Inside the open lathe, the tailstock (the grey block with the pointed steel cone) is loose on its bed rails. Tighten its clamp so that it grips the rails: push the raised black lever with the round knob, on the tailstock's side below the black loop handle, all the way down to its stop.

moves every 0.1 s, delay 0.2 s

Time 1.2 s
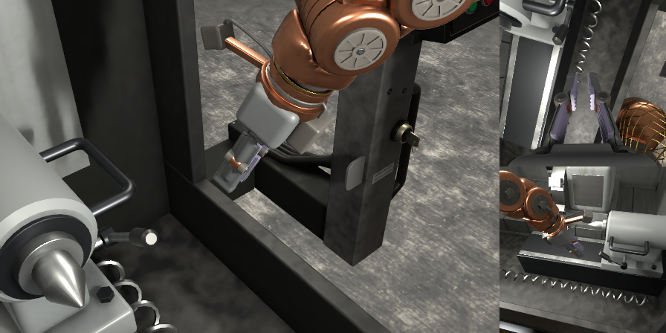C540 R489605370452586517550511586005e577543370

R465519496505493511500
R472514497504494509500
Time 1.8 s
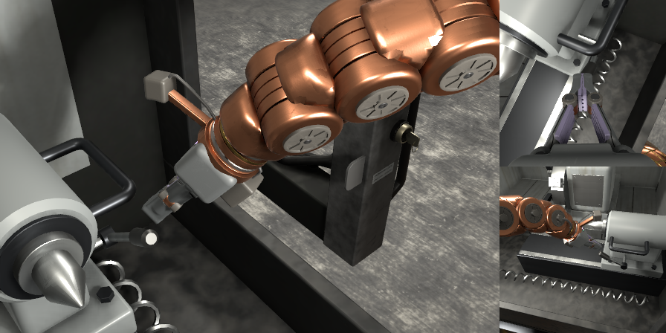C540 R472614368437575518538510592000e570554367

hold
R499501501
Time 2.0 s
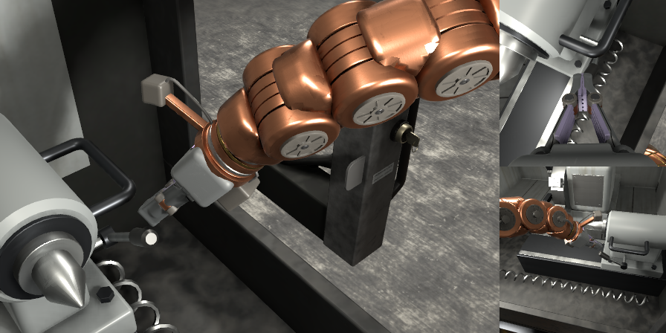C540 R471614368436575517537510592000e569555367

R493507505
R488514508
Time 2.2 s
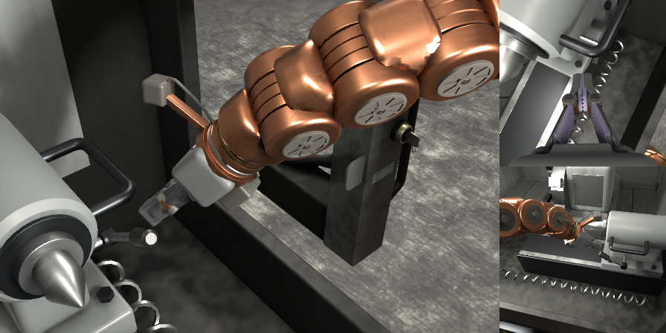C540 R471614368436574517537511592000e569555367

R489517509
R494514506
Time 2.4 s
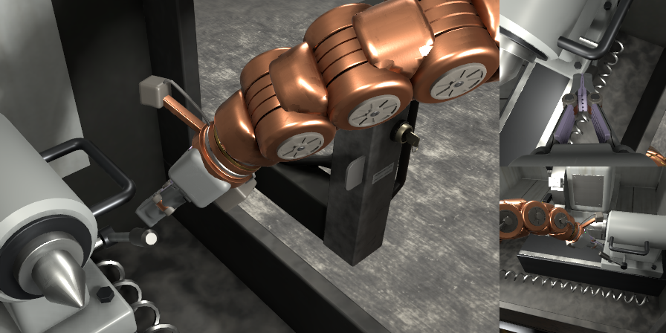C540 R468618369436575517537510592000e567558368

R500512500
R504515495
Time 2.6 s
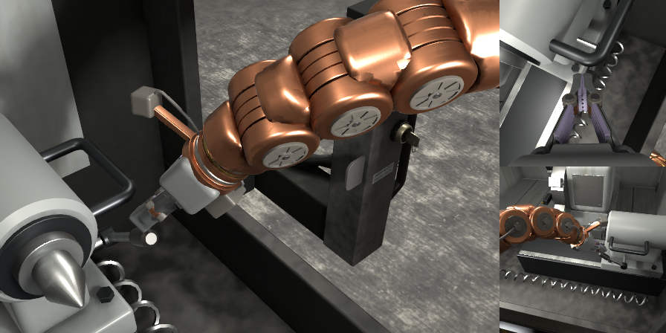C540 R467620371436575517537511592000e566559369

R507521492
R507523492
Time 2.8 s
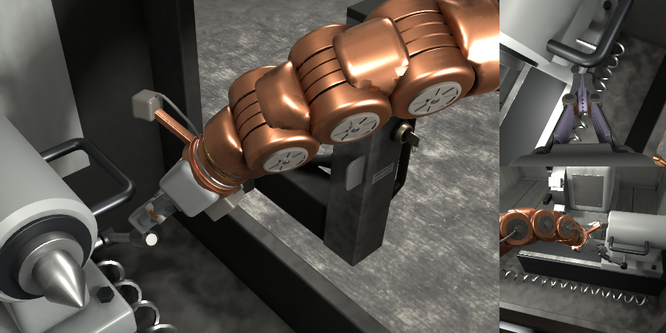C540 R467622370435574517537511592000e566560369

R507524493
R506525494
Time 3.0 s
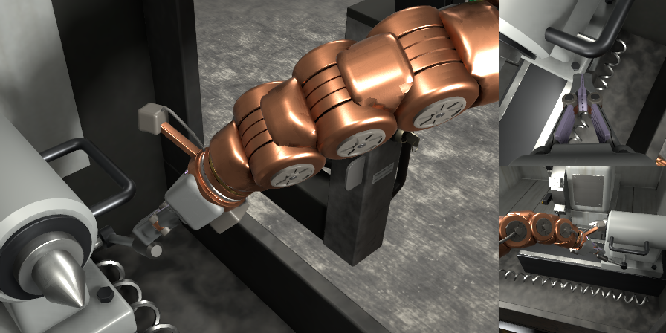C540 R468626368434574517537511592000e566561367

R505525496
R504524497
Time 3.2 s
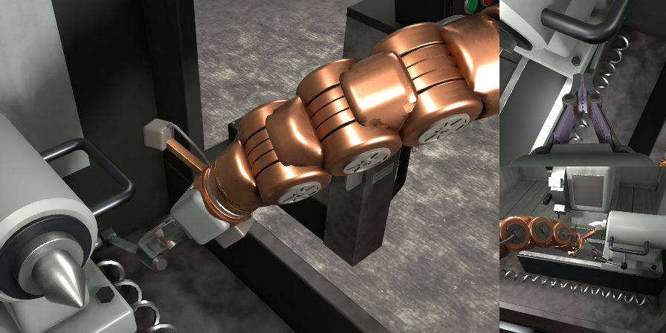C540 R470630367434574517537511592000e566563366

R503521498
R502518499
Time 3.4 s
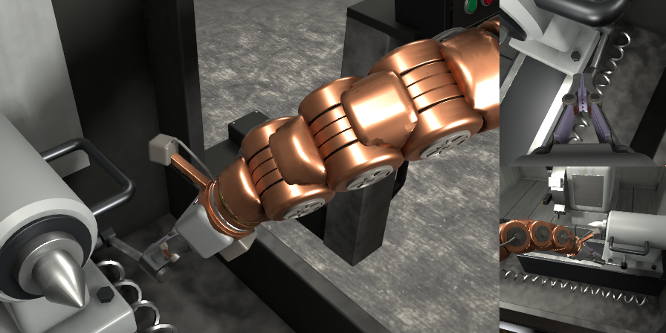C540 R470634366434574517537511592000e566565365

R502515500
R501514500
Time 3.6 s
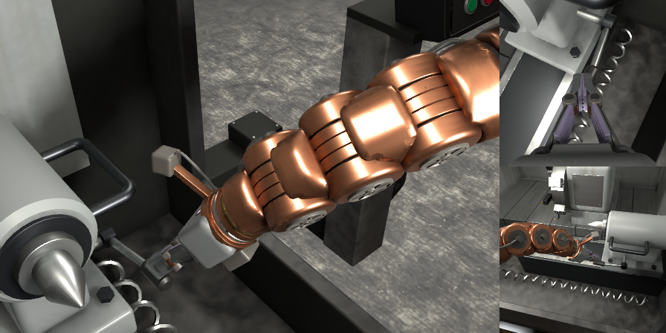C540 R471636366434574517537511592000e566566365

R501516500
R501518501
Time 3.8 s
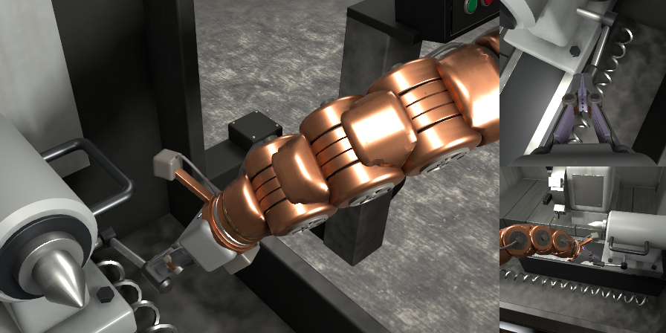C540 R471636366434573517537511592000e566566365

R501518501
hold
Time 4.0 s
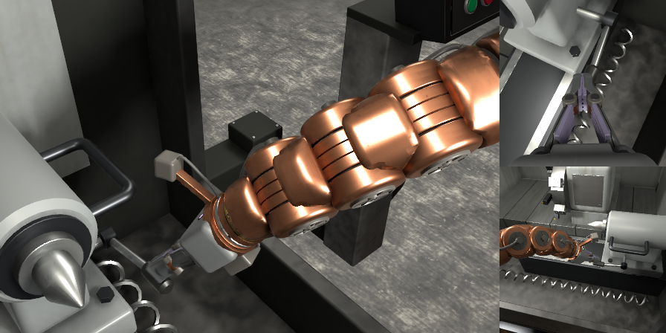C540 R471637366434573517537512592000e566567364

R499501500500500499500
R499501500500500500500
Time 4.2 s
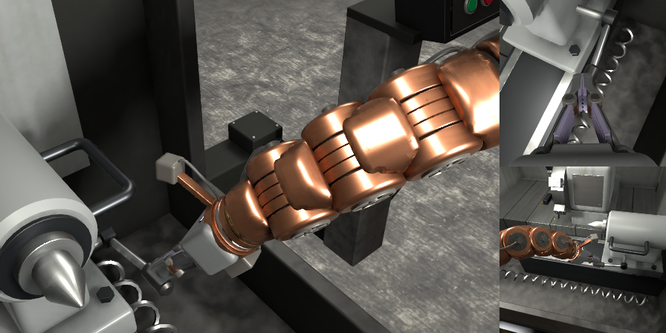C540 R471637366434573517537512592000e566567364

hold
hold
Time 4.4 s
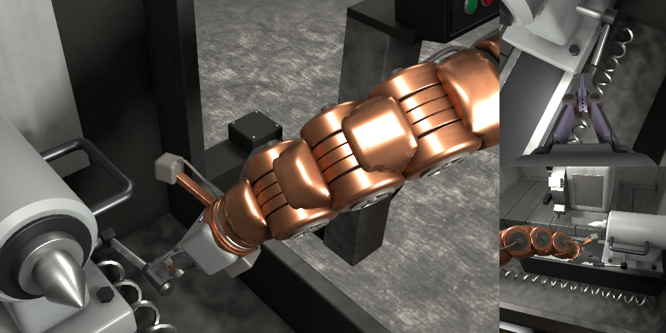C540 R471637365434573517536511592000e566567364

hold
R502493500500500498500
R505484499500501497500
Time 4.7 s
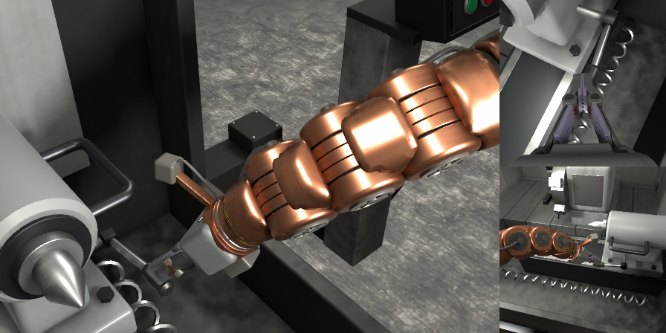C540 R471637365434573517536512592000e566567364

R513475497
R521473494500500500540
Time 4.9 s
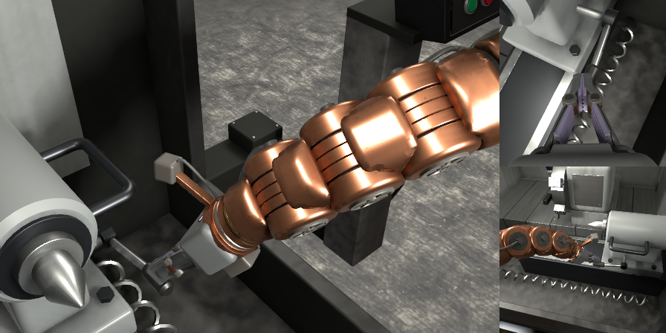C540 R471637365434574517536511592000e566566364

R529472492500500500540
R534472491500500500540
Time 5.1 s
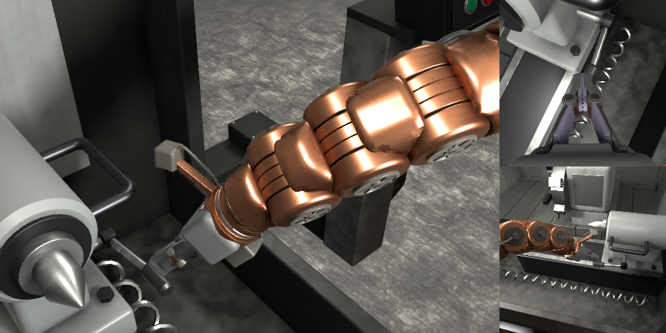C540 R473632365436574518538511592000e569562364

R538474490500500499540
R538475490500501499540
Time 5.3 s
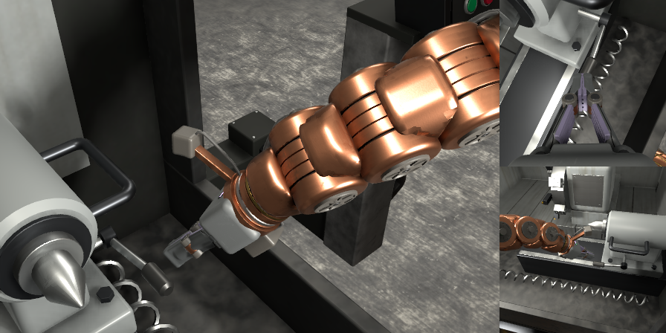C540 R480624363435574517537511592000e578553361

R535480492500501499540
R530482492500500499540
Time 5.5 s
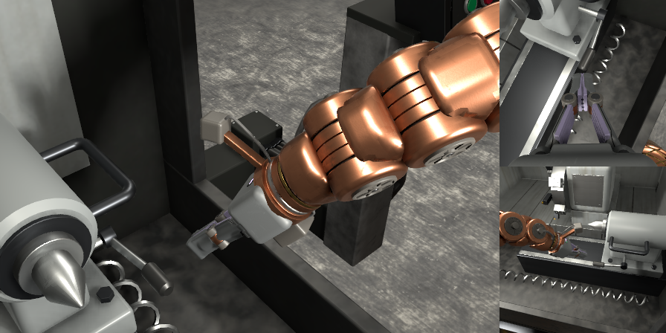C540 R488619361435574517537511592005e586547359

R523489495501500498540
R515492496500501499540
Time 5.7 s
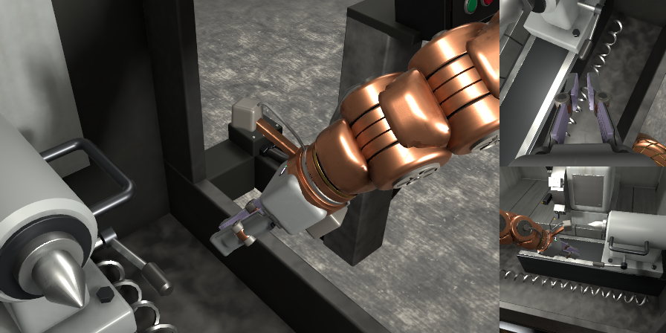C540 R494615359435574517537512592017e589544358

R507497499500501499540
R503500500500500499540
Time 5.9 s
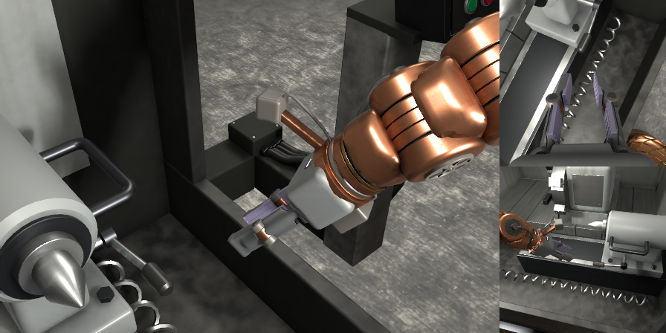C540 R500612358435574517537511592039e595540356

R501501500500500500540
R500500500500500500535
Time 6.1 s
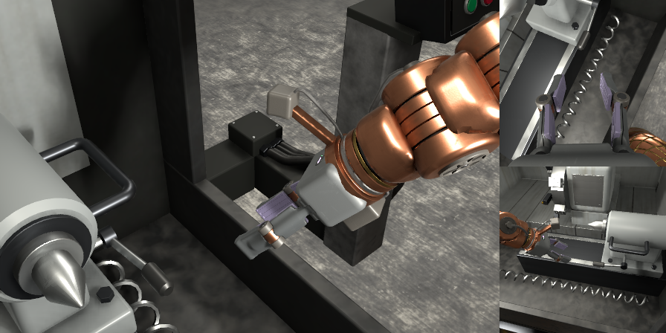C540 R501612358436574518538511592057e596540356

hold
hold
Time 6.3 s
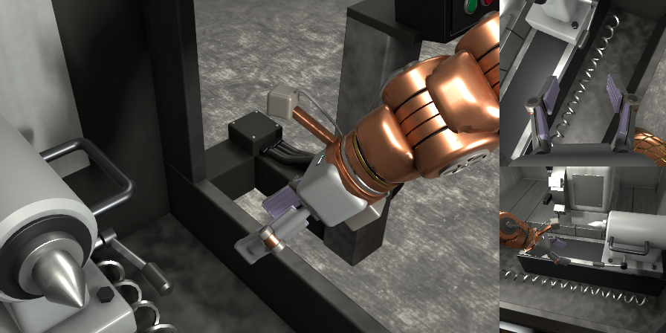C540 R501612358435574517538511592075e596540356

hold
hold
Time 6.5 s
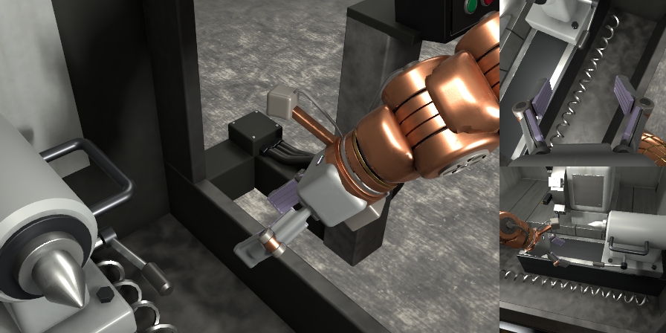C540 R501612358436575517537511592092e596540356

hold
hold
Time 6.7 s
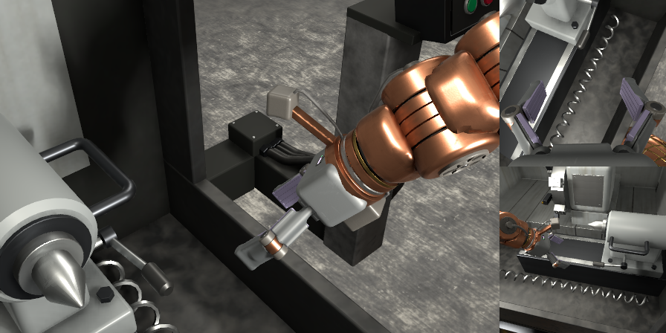C540 R501612358436575517537511592096e596540356

hold
hold
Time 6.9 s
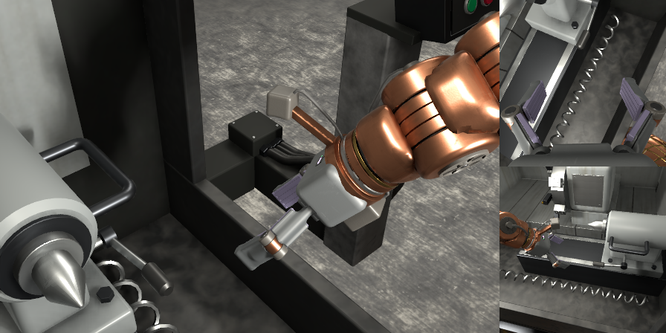C540 R501612358436575517537511592096e596540356

hold
hold
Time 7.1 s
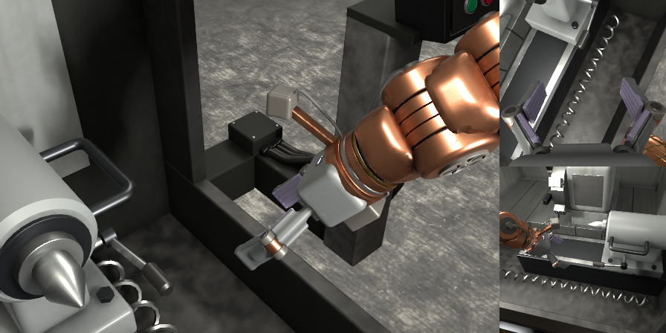C540 R501612358436575517537511592096e596540356

hold
hold
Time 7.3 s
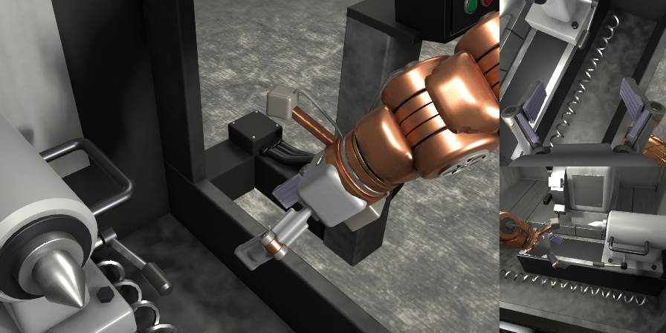C540 R501612358436575517537511592096e596540356

done
